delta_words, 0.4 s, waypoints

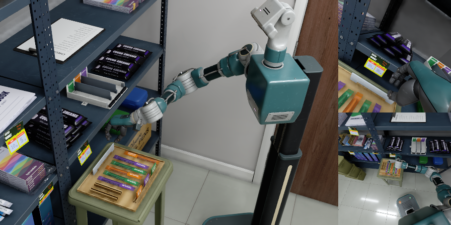R -177 1200 1368, -30 95 -4, -91 -28 31, 16, tips 15 31 125, 23 62 125, 6 62 125, -10 40 66, -21 39 59. Base. Camera 1536, 3 61 79, 100 -5 0

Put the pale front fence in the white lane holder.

R left 15 down 38 near 35 tipnear 2 cw 3 close 1t500500500m500500500r500500500l500500500 B500500500
